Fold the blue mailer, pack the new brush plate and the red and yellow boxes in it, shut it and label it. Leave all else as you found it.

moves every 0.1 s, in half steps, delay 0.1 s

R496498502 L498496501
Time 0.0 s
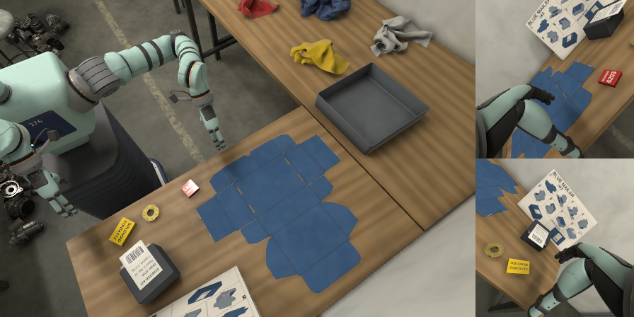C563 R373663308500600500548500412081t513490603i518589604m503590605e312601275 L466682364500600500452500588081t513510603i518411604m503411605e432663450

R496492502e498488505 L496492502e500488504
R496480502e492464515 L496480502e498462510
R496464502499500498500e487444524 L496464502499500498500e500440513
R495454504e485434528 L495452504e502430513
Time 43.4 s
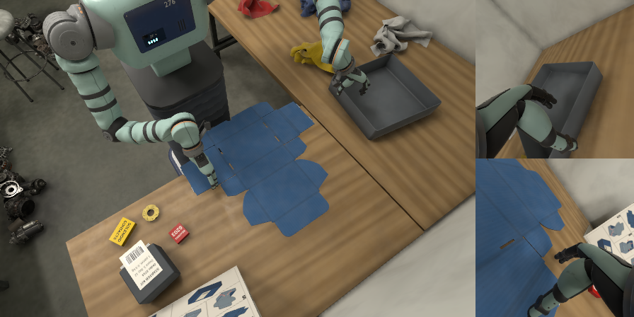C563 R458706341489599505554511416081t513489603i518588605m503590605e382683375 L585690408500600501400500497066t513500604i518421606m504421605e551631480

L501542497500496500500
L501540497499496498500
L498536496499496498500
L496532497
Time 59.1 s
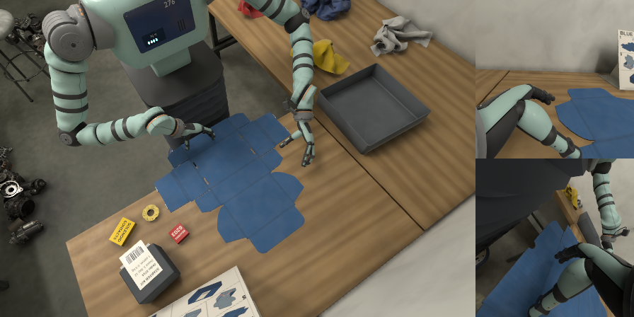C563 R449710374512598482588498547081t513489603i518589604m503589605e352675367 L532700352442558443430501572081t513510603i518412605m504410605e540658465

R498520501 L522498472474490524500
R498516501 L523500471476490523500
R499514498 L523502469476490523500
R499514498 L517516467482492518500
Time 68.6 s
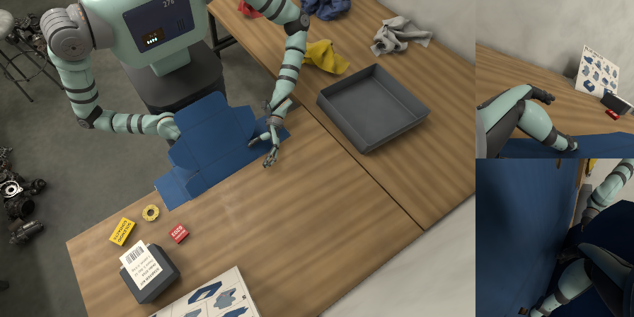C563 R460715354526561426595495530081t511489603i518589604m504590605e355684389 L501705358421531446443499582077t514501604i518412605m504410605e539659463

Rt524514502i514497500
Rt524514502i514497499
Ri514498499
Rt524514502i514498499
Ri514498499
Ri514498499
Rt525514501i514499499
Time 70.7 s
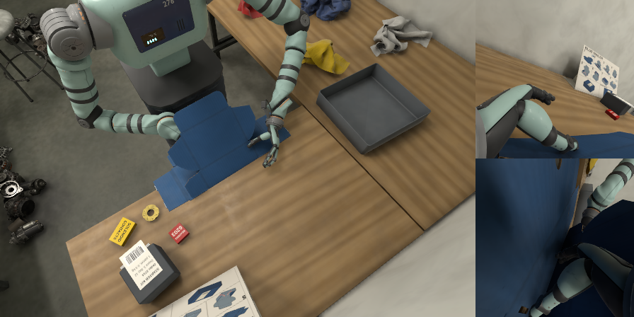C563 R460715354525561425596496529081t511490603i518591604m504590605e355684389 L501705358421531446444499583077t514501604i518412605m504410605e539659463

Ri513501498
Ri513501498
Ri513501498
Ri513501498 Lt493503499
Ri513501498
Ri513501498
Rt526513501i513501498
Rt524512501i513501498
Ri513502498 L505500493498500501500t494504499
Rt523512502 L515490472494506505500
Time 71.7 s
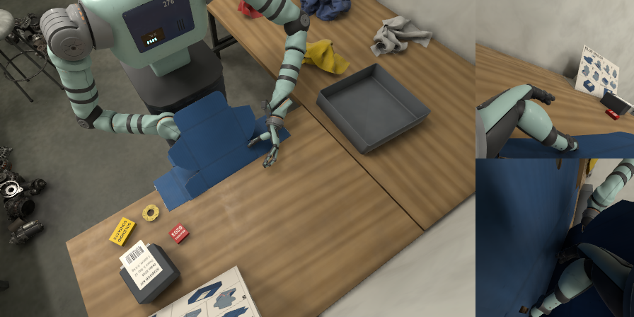C563 R460715354526561425595496529081t511490603i518591604m504590605e355684389 L501705358421531446444499583077t514501604i518412605m504410605e539659462

Rt522512502 L528484453493510508500t495503498
Ri514502498 L542488444496506506500
L551498444t500502499
Ri514502498 L556508450501496497500t503504501
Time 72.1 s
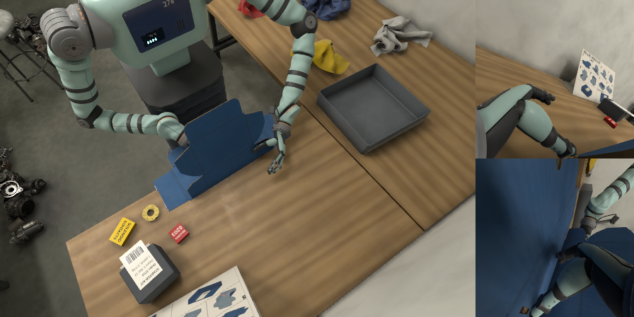C563 R459715354526562426596495529081t511490603i518591603m504590605e355684390 L508703348417525449448500585080t508504603i518412605m504410605e543650445

R499520503t523511501i514502498 L558508463504492494500t504503502i500501500m500503500
R499508503t524511501i514502498 L566490490506494490500
R499498503 L569472518506498490500t502498501i500503501m500503500
R500490504 L552470539507500492500t501494501m500501500
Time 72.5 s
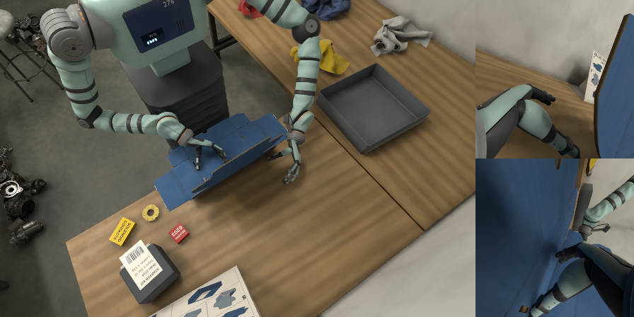C563 R459714354525562426596496529081t514491604i521592603m504590605e355684389 L521702343421530447445500583081t512508604i518416606m504413605e546643442

R500484504505498502500t519509500i509500498 L529474555507502492500t501500500i500497499
R504486503517496507500t516508500i504501499 L506482571505502491500t500498500i500501499m500505500
R507490501528494511500t510505500i496501500 L488492580505502491500t500497499
R508494498532494511500t506502500i490500501 L472500585505502493500t500496500i500501499m500505500
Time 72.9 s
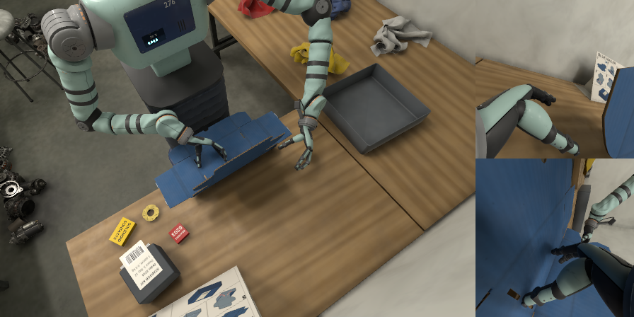C563 R460711354524569432595498531081t529496604i530589604m504590605e357683382 L527698356423538449445500584075t512504605i517418606m504416605e551637456

R507496496533494513500t503500499i490500500 L461506588505502493500t500496500i500502499m500505500e502498581
R507496496533492513500t500498499i493500500 L455510589505502493500t500496500i500504498m500505500e494506583
R510496497533492513500t497496499i496501500e526484449 L450512589505502493500t500496500i500500499m500505500e485512588
R509496496531494514500t489493500 L446512589505502493500t500496500i501490497m500505500e477518589
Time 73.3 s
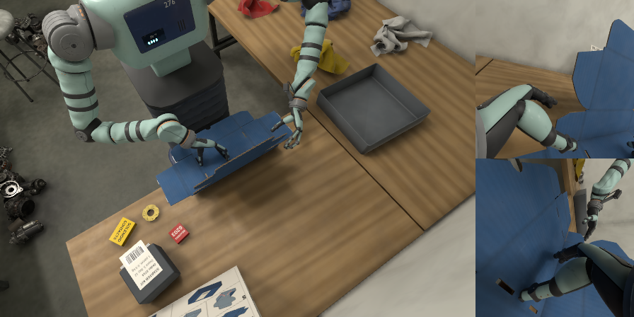C563 R462711354519586452593499536080t532496604i519587605m504590605e362680369 L519701376425545452446499584063t513499605i517424607m504422605e550638476

R507496496531494514500t485494500 L446510589505502491500t500496500m500505500e467520592
R507498496532492515500t486496500 L446510585505502491500t500496500m500505500e455526595
R509498496534492515500t490498500 L444512581505500493500t500496500m500505500e442530595
R507500496533494513500 L445516578507500492500t500496500m500505500e434534592
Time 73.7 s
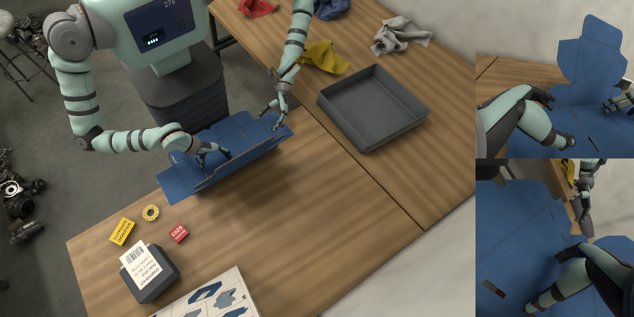C563 R464711354511596476591500540081t517489603i518589604m504590605e368675358 L508704395428553455446499584061t513494605i518413605m504428605e539644498

R507504496528494511500 L450522576507502492500t500496500m500505500e432524580
R504514498517496507500 L452532570505500493500m500505500e442516564
R501518502 L456540564505500493500t500497500m500505500e448514548
R497520504 L458552556507502492500t500497500m500505500e456516533
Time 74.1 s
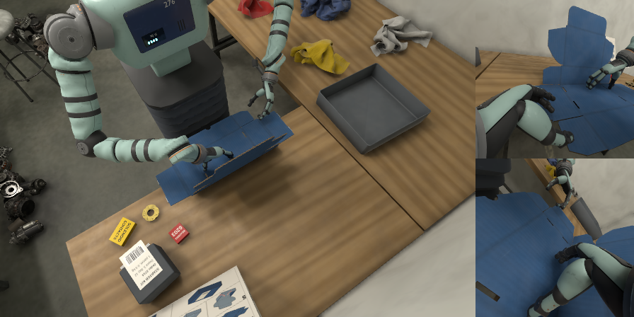C563 R466714354504600493590499543081t513489603i518589604m504590605e372673355 L498710411431559457446499584054t513490605i518413605m504434605e525649513

R496520502 L457560539503502496500t500497500
L453558509494500510500t500497500e522522458
R497518499 L455550484486500522500t500497500e542530426
L458532474483502528500t500497500
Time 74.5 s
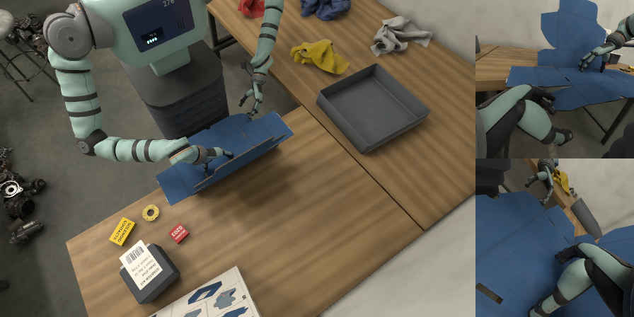C563 R466714354506600492590498543081t511489603i518589604m502589604e372673356 L488723418430556456446499584049t513487605i518412604m503439605e527654506

Rt502502501m502501501 L459518471482502531500t500497500
R496518497t502503501 L461506470480502532500t500497500
Rm502503502 L458496465479502530500t500493499i500510502m501500500
Rt503504501 L450490458479502530500t501481495i501520503m501505498
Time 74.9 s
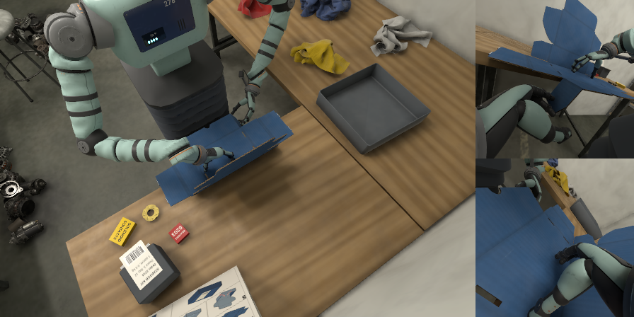C563 R466714354507599492590497543081t511487602i518589604m501588604e372673355 L479727413420531449447499585046t513484605i516410603m503440606e528662494

Rt504505502 L443486452481504529500t503470489i502532503m501511495
Rt504505501m504502501 L441484453483504524500t503470487i501531500m501510496
Rt504505501m504502501 L454484465487502520500t502481491i500521497
Rt505505501 L475488481t498526508i501501499m500490503
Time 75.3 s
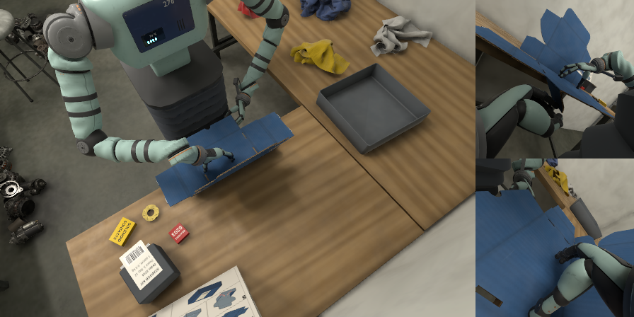C563 R466714353507599493590497543081t510488602i518589604m505590605e371673356 L467724405416507447447500585000t515453594i516443605m504450602e522671485

Rt507506502 Lt497530511i501493501
Rt507506502 L497494495t498527509i502490502
Rt507507502 Li502489502
Rt507508502m499503501 Li502488502
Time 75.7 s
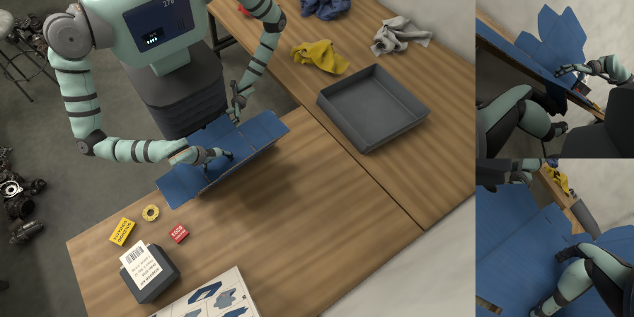C563 R466714354507600493590497544081t511489602i518589604m506589605e372673355 L466723404415504447447500585024t513480604i516446604m504440605e522672485

Li503487502
Rt507507501m498504501 Li503486502
Rt507505501 Li503485502
Rm498504501 Li503484502
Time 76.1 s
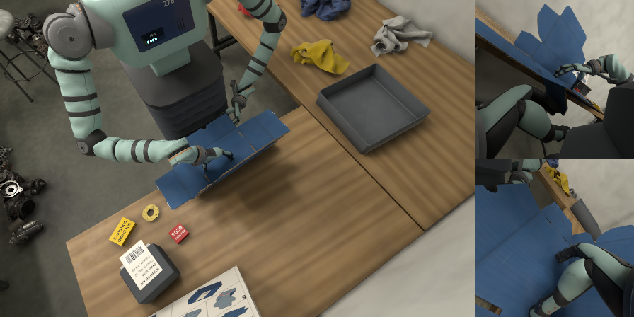C563 R466714354507600493590497544081t512490603i518589604m505589605e372673355 L465723404415504448448500585028t513483605i517445604m504439605e522672485

Rt507503500m497504500 Li503483502
Li503482502
Rt507504501 Li503481502
Li503480502
Rm498504500 Li503481501
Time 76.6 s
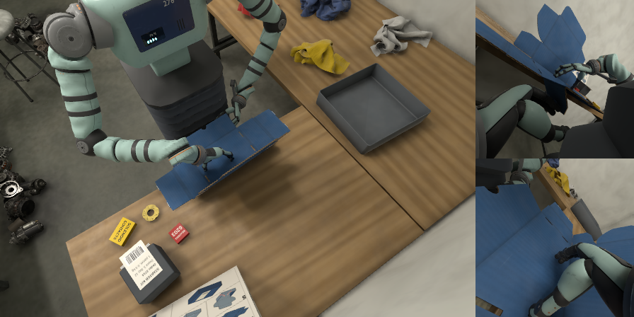C563 R466714354506600493590498544081t512490602i518589604m503589605e372673355 L465723404415504448448500585029t513483605i518442605m504439605e522672485

Rm498505501 Li503481501
Rt508504501 L498490492i503480501
L494468496501494497500
Rm499506500 L493446499503490496500i503481500
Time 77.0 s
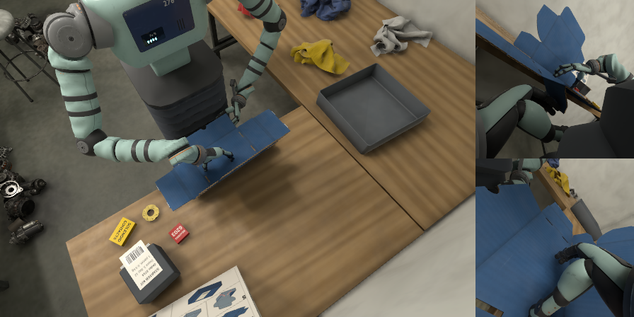C563 R466714354506600493590498544081t512491603i518589604m502589606e372673355 L465721405416505446446500584031t513483605i518439606m504439605e522671488

Rt509503501 L500436491504490494500
Rm501505500 L510432480504494494500
Rt509503501 L520436468505496493500
Rm502505499 L526444458506502490500i502489500
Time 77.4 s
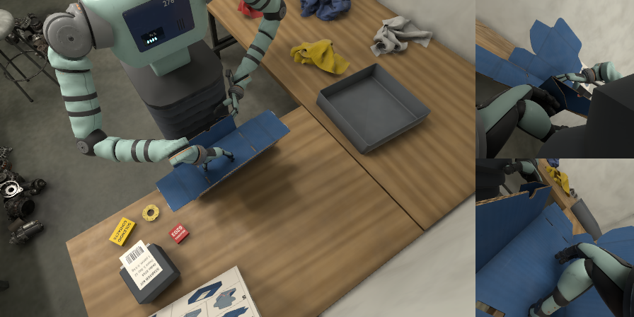C563 R466714354506599492590498544081t513491603i518589604m502590606e372673355 L466708402419512442442499581034t513483605i519432606m504439605e522666497

L532456456507514488500i501492500
Rm502505499 L534466456508526485500i500495500
L533478459509530482500i500497500
Rm502503500 L531488463508530480500i500499500
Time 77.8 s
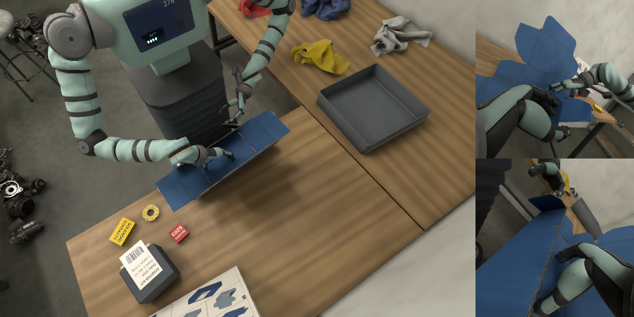C563 R466714354506600492590498544081t514490603i518589604m503591605e372673355 L473701395413524457456500590035t513483605i519430606m504441605e534659489

Rt506503500 L528496466508530480500i500500501
Rm502503500 L525500470507530479500i499502501m499496501
L524502468507530479500i499502500
Rm502502501 L524506468508528480500i498501500m499490503
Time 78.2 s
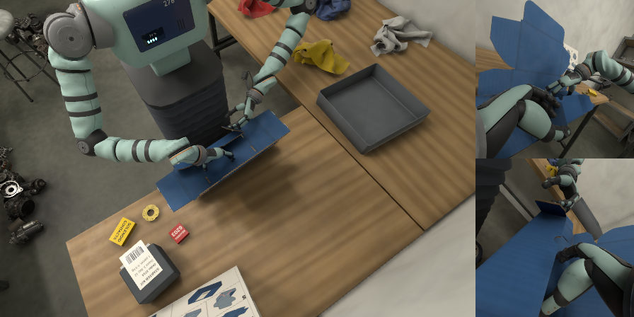C563 R466714354505600492590499544081t514491602i518590604m502591605e372673355 L477701390410539478477501597028t513483605i519436606m504448603e547646470

Rm503502501 L519506475506518486500i498500500m499486504
Rm503501501 L512506483503508492500m499482504
Rm504500501 L507506488i499498500m498480504
Rt506503500m504499501 Lm498477504
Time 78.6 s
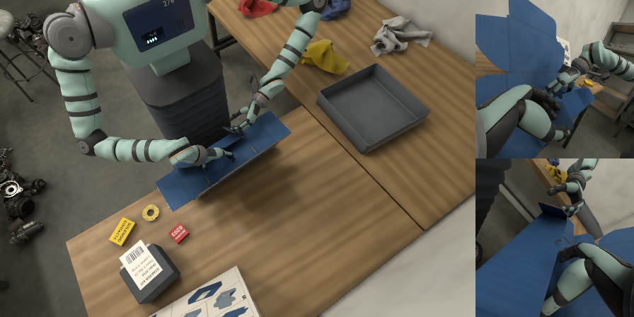C563 R466714354506600492590499543081t513490602i518590604m502593605e372673355 L480702388412545487486501599025t513482605i518439606m504450603e550640462

Rm504498501 L505506488m497475504
Rm503497501 Lm497474504
Rt506503501m503496502 L505506487m497473503
Ri500499500 Lm496472503
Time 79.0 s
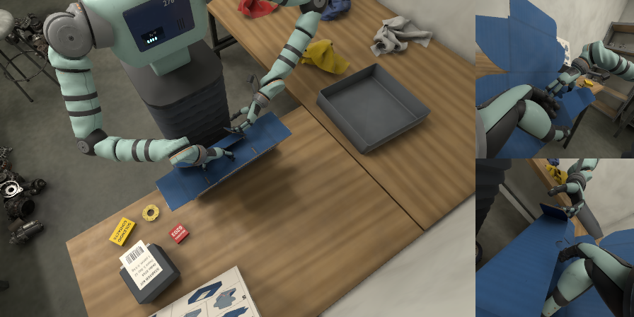C563 R466714354506600492590498543081t513490602i518590604m503593604e372673355 L480702388412545486486502599028t513482605i517437606m504447603e550640462

Rt506504501m504495502 L504508485i500501499m496471502
Rm504495502 Lm495470502
Rm504494502 L502506486504500500500m495470502
Li500501500m494471501
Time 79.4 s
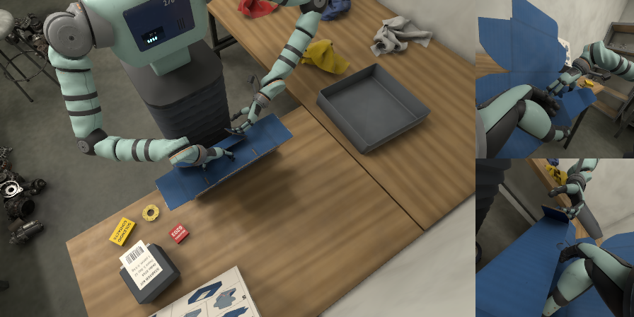C563 R466714354506599492590498543081t513490602i518589604m503592605e372673355 L481702388412545486485502599030t513482605i517438605m505441604e550640462

Ri500501500m504494502 Lm494472501
Rm504494501 Lm493474500
hold
Rt505504500m503494501
Rt504504501m503494502 Lm493476500
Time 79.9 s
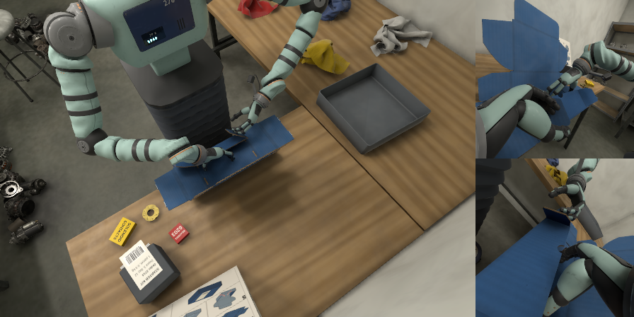C563 R466714354506600492590498543081t514490602i518590604m504590605e372673355 L481702388412545486485502599032t513482605i517439605m504437605e550640462

Lm493477501
Rt504504501
Rm502494502 Lm493478501
Rt503504501
Rm502494502
Lm493479501
hold
hold
Lm494480502
Rt502504500m501494502
hold
Rm501493502 Lm494480502
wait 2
